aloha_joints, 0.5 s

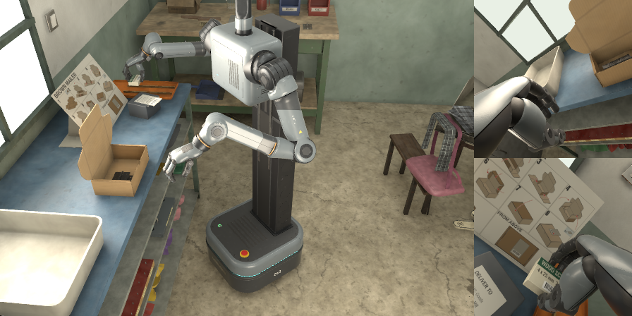R joints -46 38 37 128 36 -62 31, 303 -599 982, 6 -5 -100, 79 -61 7, 45, tips 18 14 123, 26 76 125, 6 76 124, -15 75 121. L joints -7 33 -8 139 23 -72 16, 490 228 1016, 20 -5 -98, -94 25 -21, 29, tips 16 -24 124, 26 -69 124, 6 -70 124, -15 -70 121. Torso joints 726. Base. Camera 951 1326 1981, -43 -67 -61, -83 56 -2
[-0.129, 0.571, -0.147, 2.425, 0.398, -1.262, 0.271, 0.30, 0.016, -0.024, 0.124, 0.026, -0.069, 0.124, 0.006, -0.070, 0.124, -0.015, -0.070, 0.121, -0.794, 0.662, 0.641, 2.242, 0.621, -1.074, 0.540, 0.47, 0.018, 0.014, 0.123, 0.026, 0.076, 0.125, 0.006, 0.076, 0.124, -0.015, 0.075, 0.121, 0.726, 0.000, 0.000, 0.000]

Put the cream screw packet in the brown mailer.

[-0.132, 0.570, -0.147, 2.424, 0.397, -1.259, 0.270, 0.31, 0.016, -0.024, 0.124, 0.026, -0.070, 0.125, 0.006, -0.070, 0.124, -0.015, -0.070, 0.121, -0.599, 0.694, 0.337, 2.368, 0.325, -1.285, 0.817, 0.32, 0.018, 0.027, 0.122, 0.026, 0.069, 0.124, 0.006, 0.072, 0.124, -0.015, 0.073, 0.120, 0.727, 0.000, 0.000, 0.000]
